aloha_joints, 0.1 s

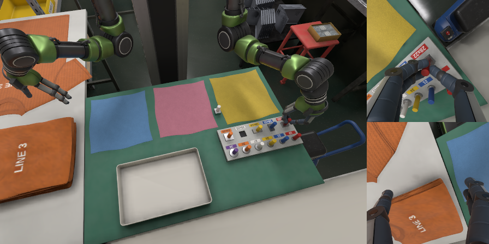R joints 47 -7 134 -36 -103 -133, 258 -497 149, 0 0 -100, 34 94 0, 126, tips 0 -75 146, 12 74 147, -12 74 147. L joints 20 8 102 -13 -77 -157, 523 398 61, -4 -7 -100, 72 69 -8, 2, tips 0 10 145, 12 -7 146, -12 -11 146. Torso joints 630. Base. Camera 758 -100 707, -45 11 -89, 23 97 0
[0.348, 0.140, 1.785, -0.222, -1.343, -2.736, 0.01, 0.000, 0.010, 0.145, 0.012, -0.007, 0.146, -0.012, -0.011, 0.146, 0.812, -0.116, 2.336, -0.631, -1.806, -2.313, 1.00, 0.000, -0.075, 0.146, 0.012, 0.074, 0.147, -0.012, 0.074, 0.147, 0.630, 0.000, 0.000, 0.000]

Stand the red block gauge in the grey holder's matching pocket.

[0.348, 0.139, 1.779, -0.221, -1.336, -2.735, 0.00, 0.000, -0.003, 0.139, 0.012, 0.001, 0.143, -0.012, 0.004, 0.139, 0.812, -0.116, 2.336, -0.631, -1.806, -2.313, 1.00, 0.000, -0.075, 0.146, 0.012, 0.074, 0.147, -0.012, 0.074, 0.147, 0.631, 0.000, 0.000, 0.000]
